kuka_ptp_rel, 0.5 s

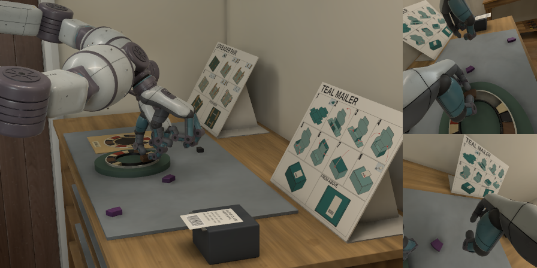R joints 80 36 -80 103 36 -91 89, 733 -105 1012, 1 0 -100, 91 -41 1, 14, tips 24 34 133, 26 82 136, 9 54 93. L joints 88 43 -98 96 89 -44 5, 661 68 936, -24 -6 -97, -65 75 12, 7, tips 25 -37 133, 27 -74 136, 9 -55 81. Torso joints 554. Base. Camera 610 -1756 1506, 11 96 -27, 99 -12 -2

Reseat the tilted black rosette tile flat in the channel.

R: PTP_REL {A1 0.01, A2 -0.07, A3 -0.01, A4 -0.13, A5 0.01, A6 0.04, A7 -0.05}
L: PTP_REL {A1 0.63, A2 -0.25, A3 -1.39, A4 1.38, A5 -5.49, A6 0.21, A7 4.39}
L: GRIP(0.0)
